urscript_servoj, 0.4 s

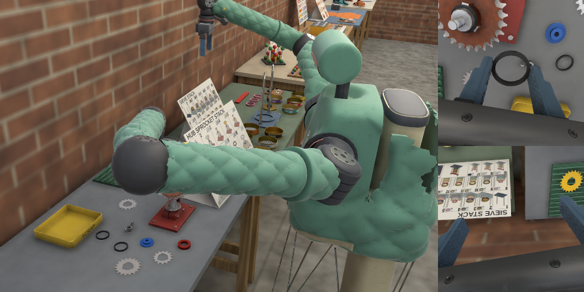R joints 142 77 -116 104 -73 112 -153, 609 -590 1261, 0 0 -100, 0 100 0, 110. L joints 113 43 -111 124 101 -76 67, 614 116 999, -1 0 -100, 17 99 0, 44. Torso joints 618. Base. Camera 188 1299 1738, 16 -88 -44, -98 -20 4
servoj([2.4861, 1.3517, -2.0223, 1.8109, -1.2807, 1.9535, -2.6707]) # right
rq_move(0) # right
servoj([1.9780, 0.7490, -1.9456, 2.1703, 1.7686, -1.3312, 1.1737]) # left
rq_move(153) # left
set_torso([0.618])
set_base([0.000, 0.000, 0.0000])

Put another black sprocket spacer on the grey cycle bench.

servoj([2.4866, 1.3534, -2.0221, 1.8097, -1.2814, 1.9547, -2.6730]) # right
servoj([1.9339, 0.8355, -2.0158, 2.0745, 1.6991, -1.3076, 1.0006]) # left
rq_move(174) # left
